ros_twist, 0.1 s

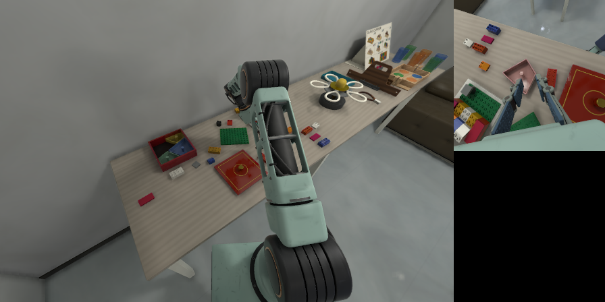R 602 -88 111, -18 -55 -81, -95 30 0, 33. Base. Head -3 50. Camera -3 131 725, 64 -3 -77, -5 -100 0

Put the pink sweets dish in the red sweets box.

twist: {linear: {x: 0.021, y: -0.164, z: -0.100}, angular: {x: 0.01, y: 0.01, z: -0.61}}
gripper: {position: 0.033}
cmd_vel: {linear: {x: 0.000, y: 0.000}, angular: {z: 0.00}}
head: {pan: 0.00, tilt: 0.00}
